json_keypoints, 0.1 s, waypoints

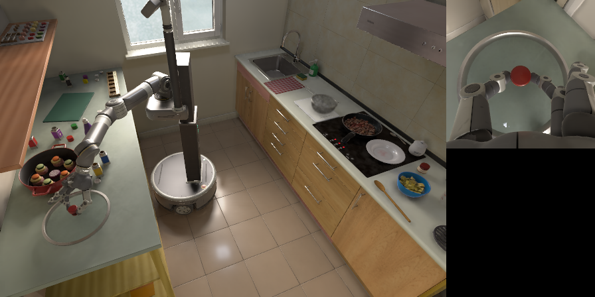R 364 882 103, 29 57 -77, 92 -39 6, 35, tips 0 -31 175, 30 105 172, 0 27 178, -30 95 176. Base. Camera -294 1589 1122, -3 -73 -68, -100 4 0
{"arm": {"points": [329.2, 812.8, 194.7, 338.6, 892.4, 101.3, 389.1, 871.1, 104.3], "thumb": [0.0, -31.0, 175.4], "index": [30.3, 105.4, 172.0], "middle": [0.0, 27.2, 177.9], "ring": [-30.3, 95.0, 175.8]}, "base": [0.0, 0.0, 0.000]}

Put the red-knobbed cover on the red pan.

{"arm": {"points": [338.9, 800.3, 220.9, 354.3, 877.4, 128.0, 391.9, 861.8, 130.2], "thumb": [0.0, -12.3, 169.5], "index": [30.3, 108.1, 170.1], "middle": [0.0, -1.6, 166.6], "ring": [-30.3, 94.6, 175.9]}, "base": [0.1, 0.0, 0.000]}
